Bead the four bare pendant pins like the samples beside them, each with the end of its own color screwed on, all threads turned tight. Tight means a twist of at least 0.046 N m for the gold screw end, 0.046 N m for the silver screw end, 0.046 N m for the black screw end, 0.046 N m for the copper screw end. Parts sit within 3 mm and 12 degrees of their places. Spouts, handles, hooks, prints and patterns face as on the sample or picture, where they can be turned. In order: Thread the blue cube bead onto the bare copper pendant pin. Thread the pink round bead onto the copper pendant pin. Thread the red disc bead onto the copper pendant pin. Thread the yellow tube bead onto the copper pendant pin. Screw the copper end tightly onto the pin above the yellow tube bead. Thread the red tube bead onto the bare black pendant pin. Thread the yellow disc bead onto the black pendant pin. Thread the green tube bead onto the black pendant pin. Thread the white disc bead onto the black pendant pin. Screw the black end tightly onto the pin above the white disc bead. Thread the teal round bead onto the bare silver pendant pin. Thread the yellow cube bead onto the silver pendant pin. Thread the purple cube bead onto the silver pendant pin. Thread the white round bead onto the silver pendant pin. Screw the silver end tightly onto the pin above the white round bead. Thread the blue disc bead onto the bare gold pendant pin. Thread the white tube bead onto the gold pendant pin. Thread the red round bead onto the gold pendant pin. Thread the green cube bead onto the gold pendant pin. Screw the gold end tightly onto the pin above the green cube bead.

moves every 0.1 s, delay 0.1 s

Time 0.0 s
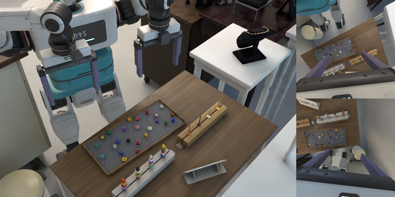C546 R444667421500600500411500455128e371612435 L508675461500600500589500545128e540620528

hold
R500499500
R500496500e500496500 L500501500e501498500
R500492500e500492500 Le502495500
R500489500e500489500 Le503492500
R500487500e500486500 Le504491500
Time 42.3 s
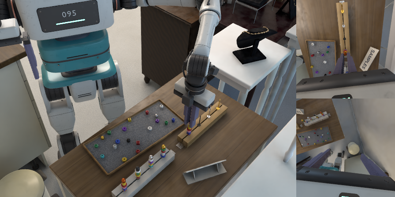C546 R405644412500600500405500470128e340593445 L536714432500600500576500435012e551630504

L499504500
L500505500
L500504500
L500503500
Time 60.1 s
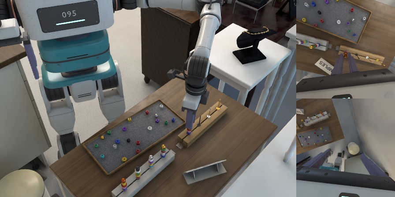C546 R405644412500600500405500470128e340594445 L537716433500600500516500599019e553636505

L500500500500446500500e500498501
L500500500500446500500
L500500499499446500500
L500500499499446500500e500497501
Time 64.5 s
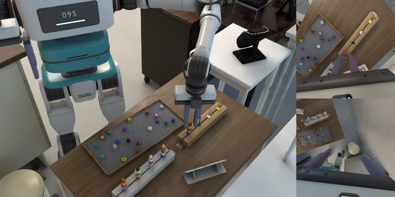C546 R405644412500600500405500470128e340594445 L537716433500600500600500502022e553637505

hold
hold
hold
L500501500500477500500
L500500500500454500500
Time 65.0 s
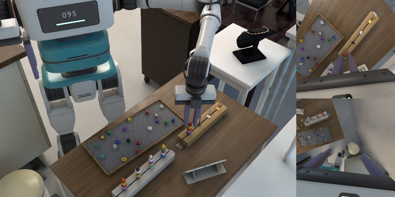C546 R405644412500600500405500470128e340594445 L537716433500600500600500507019e553637505

L500500500500447500500
L500500500500446500500e500496501
L500500500500445500500
L500500500500446500500
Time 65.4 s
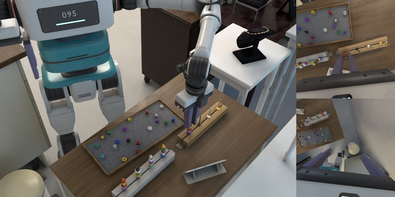C546 R405644412500600500405500470128e340593445 L537716433500600500563500578019e553636505

L500500500500446500500
L500500500500446500500e500498501
L500500500500446500500
L500500500500446500500
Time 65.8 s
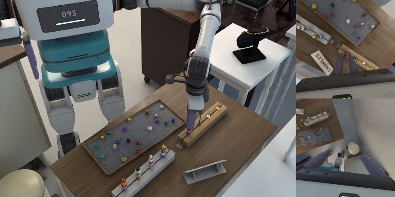C546 R405644412500600500405500470128e340594445 L537716433500600501485499599019e553636505

L500500499499446500500e500496501
L500500500499446500500
L499499500500446500500
L500500500500446500500
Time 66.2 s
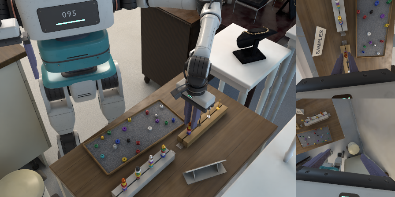C546 R405644412500600500405500470128e340594445 L537716433500600500417500555019e553635505

L500500500500446500500
L500500500500446500500e499496499
L500500500500446500500
L500500500500446500500
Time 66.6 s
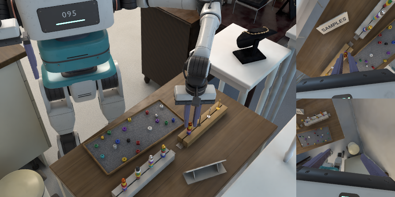C546 R405644412500600500405500470128e340594445 L537716433500600500403500475019e552634505

L500500500500446500500
L500500500500446500500e499496499
L500500500500446500500
L500500500500446500500
